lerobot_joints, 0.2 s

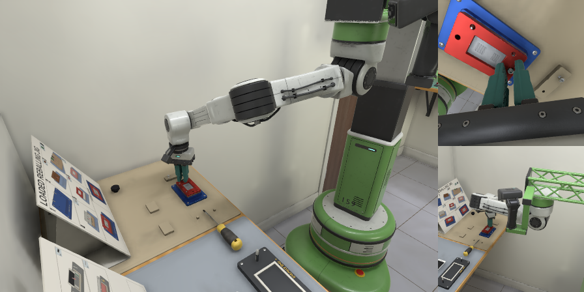R joints 8 91 116 98 92 64 -141, 704 -399 46, 0 0 -100, 56 -83 0, 14. Torso joints 474. Base. Camera 1189 316 630, -61 -64 -47, -71 70 -3
{"j1.pos": 8.2, "j2.pos": 91.3, "j3.pos": 115.7, "j4.pos": 98.4, "j5.pos": 92.4, "j6.pos": 64.2, "j7.pos": -140.7, "grip.pos": 15, "t1.pos": 474.3, "forward.pos": 0.0, "left.pos": 0.0, "turn_left.pos": 0.0}

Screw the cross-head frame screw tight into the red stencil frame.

{"j1.pos": 8.2, "j2.pos": 91.3, "j3.pos": 115.7, "j4.pos": 98.4, "j5.pos": 92.4, "j6.pos": 64.2, "j7.pos": -140.7, "grip.pos": 0, "t1.pos": 474.3, "forward.pos": 0.1, "left.pos": 0.0, "turn_left.pos": 0.0}
